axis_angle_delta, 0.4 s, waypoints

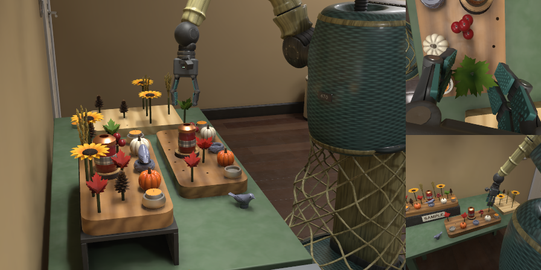R 540 -338 174, 18 18 -97, 71 -71 0, 58. Camera 1636 1153 746, -58 -73 -35, -78 62 0

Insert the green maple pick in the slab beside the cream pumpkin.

position: -0.1 0.1 -2.6; gripper: 4.8
